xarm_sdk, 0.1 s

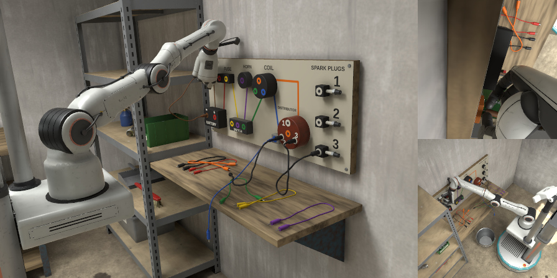R 809 491 1140, 35 90 -27, -27 -18 -95, 1, tips 23 51 154, 25 83 159, 9 64 89, -15 61 79, -32 60 72. Base. Camera -117 -1049 1315, 49 83 -26, 85 -52 -7
arm.set_servo_cartesian([809.0, 491.1, 1140.1, -106.0, 10.1, -24.4])
arm.set_gripper_position(4)
arm.move_thumb(23.0, 51.4, 154.4)
arm.move_index(25.2, 83.1, 158.6)
arm.move_middle(9.1, 63.5, 88.7)
arm.move_ring(-14.8, 60.8, 79.3)
arm.move_little(-31.5, 60.0, 72.5)
base.move(0.0, 0.0, 0.0)

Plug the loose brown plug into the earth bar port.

arm.set_servo_cartesian([808.9, 494.4, 1141.8, -105.2, 8.2, -23.8])
arm.set_gripper_position(53)
arm.move_thumb(24.0, 45.4, 154.4)
arm.move_index(25.2, 90.1, 156.6)
arm.move_middle(9.1, 62.5, 96.7)
arm.move_ring(-14.8, 59.8, 81.3)
arm.move_little(-30.5, 57.0, 78.5)
base.move(-0.3, 0.1, 0.0)
